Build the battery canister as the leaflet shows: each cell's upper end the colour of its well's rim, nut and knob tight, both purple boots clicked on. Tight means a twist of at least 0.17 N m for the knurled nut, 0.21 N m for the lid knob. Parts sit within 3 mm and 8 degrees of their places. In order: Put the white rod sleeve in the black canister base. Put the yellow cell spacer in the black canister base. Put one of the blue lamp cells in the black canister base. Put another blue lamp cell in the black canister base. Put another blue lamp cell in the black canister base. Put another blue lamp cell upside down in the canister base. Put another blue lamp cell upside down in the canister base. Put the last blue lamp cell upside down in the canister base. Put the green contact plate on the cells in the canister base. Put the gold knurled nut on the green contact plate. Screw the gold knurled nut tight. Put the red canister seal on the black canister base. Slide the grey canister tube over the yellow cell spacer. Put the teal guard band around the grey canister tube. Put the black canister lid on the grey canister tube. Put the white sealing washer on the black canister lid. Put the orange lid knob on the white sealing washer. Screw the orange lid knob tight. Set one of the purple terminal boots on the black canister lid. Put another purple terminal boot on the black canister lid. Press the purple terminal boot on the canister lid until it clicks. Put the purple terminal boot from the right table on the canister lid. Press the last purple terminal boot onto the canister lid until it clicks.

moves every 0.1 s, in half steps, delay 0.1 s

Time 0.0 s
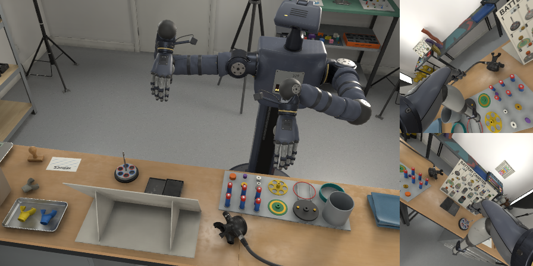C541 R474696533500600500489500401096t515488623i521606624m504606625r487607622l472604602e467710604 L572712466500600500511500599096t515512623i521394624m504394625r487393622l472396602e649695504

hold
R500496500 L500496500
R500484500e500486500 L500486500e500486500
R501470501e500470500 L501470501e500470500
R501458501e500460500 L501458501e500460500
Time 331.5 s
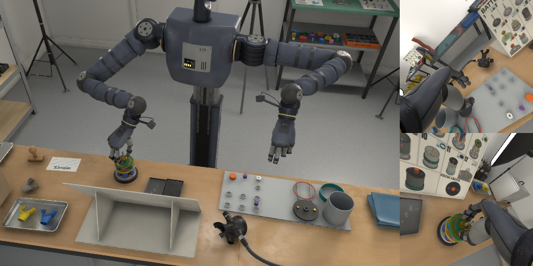C541 R432754498500600500433500426028t515524624i525567625m507568626r490540560l479540554e387713569 L572721472500600500527500596031t515476625i524430626m506430625r490460566l479461559e639672550

R499500501500490500500t500501500i499501500r500501504l500500502
R499500501500450500500l500500502
R500500503500410500500e446448559
R500498503500394500500r500500502l500500502
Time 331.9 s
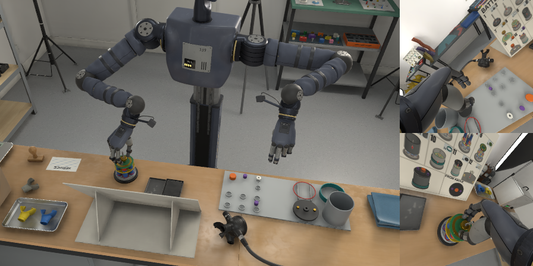C541 R432754497500600501446500416030t515524624i524569625m507570626r491541564l479539558e384711572 L572721472500600500527500596031t515476625i524430626m506430625r490460566l479461559e639672550

R499498501500396500500e455436551
R499498501499406499500l500501501
R500498500500416497500
R499500499500422497500
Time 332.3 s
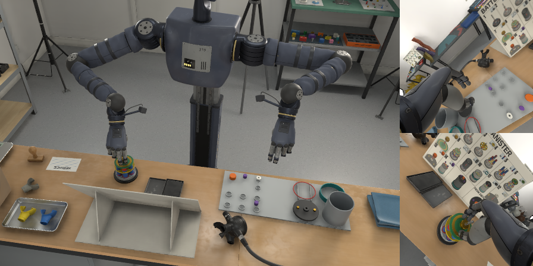C541 R432754498499600501520501402030t515525624i523569625m507570626r491541566l479539559e375698583 L572721473500600500527500596031t515476625i524430626m506430625r490460566l479461559e639672550

R499498499499426499500
R497498500499426499500
R499500499500424497500
R499500499500420497500
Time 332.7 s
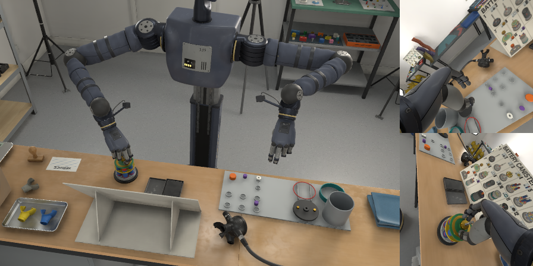C541 R432754498499600500571501429030t515525624i523569625m507570626r491541566l479539560e374694581 L572721472500600500527500596031t515476625i524430626m506430625r490460566l479461559e639672550

R501498499500414500500t500503500i500497500m500496500
R501498499500404500500t500505500i500496500m500494500e531510432
R501500499500402500500i500496500
R500500500500438500500t500504500i500496500m500494500
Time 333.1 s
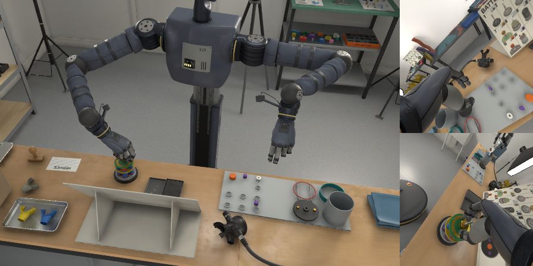C541 R432754498500600500599500488025t515527624i524567625m507566626r491541566l479539560e379696570 L572721472500600500527500596031t515476625i524430626m506430625r490460566l479461559e639672550

R501500501500486500500t500499500i500496500m500494500
R500500503501540501500i500496500m500494500e481492530
R499500501501584501500i500495500m500500499
R497500503500596500500i500495500
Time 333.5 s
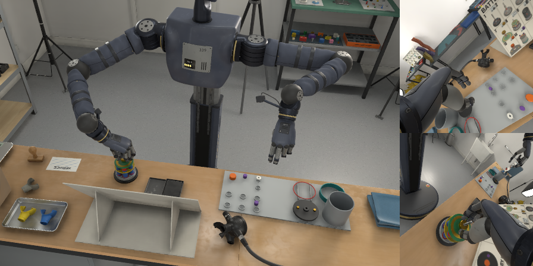C541 R432754498500600500600500501020t515526625i524563625m507561626r491541566l479539560e380696567 L572721472500600500527500596031t515476625i524430626m506430625r490460566l479461559e639672550

R497500503497592500500t501506499i500499499m499495498r500500499
R497500500499586501500t501512497i499497498m499491497r500500497l500500498
R499502499500580500500t501516496i498495497m499488496l501500497e489504539
R499502499500576500500t501514496i499493498r499500497
